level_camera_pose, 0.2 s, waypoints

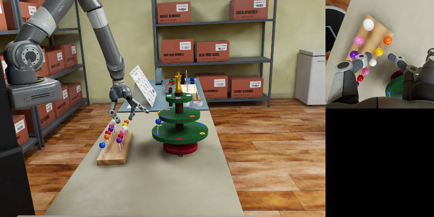R -221 455 1392, 6 100 4, 86 -7 50, 46, tips 0 -35 176, 30 124 157, 0 34 179, -30 123 159. Base. Camera 580, -1 28 96, 100 4 0
R445614598506600504586493550046t500500500i500500500m500500500r500500500 B500500500

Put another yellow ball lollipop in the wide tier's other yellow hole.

R445618598506600504586493550035t500505500m500495500r500503498
